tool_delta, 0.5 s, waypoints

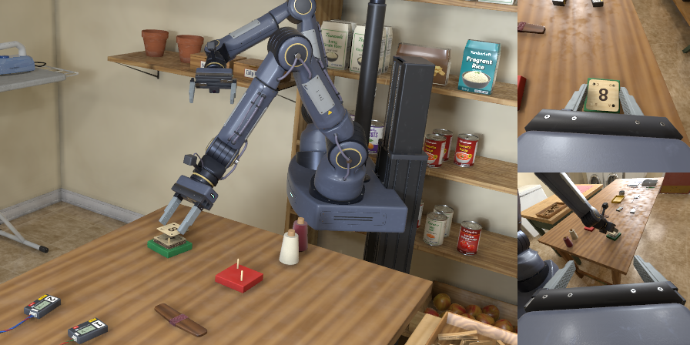R -110 451 1906, 1 46 -89, -100 5 2, 110. L -166 674 1482, -48 71 -52, -74 0 68, 60. Camera 738, 2 33 94, 100 -7 0

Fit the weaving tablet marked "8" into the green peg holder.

R500500500500500500500 L504500504499500500497
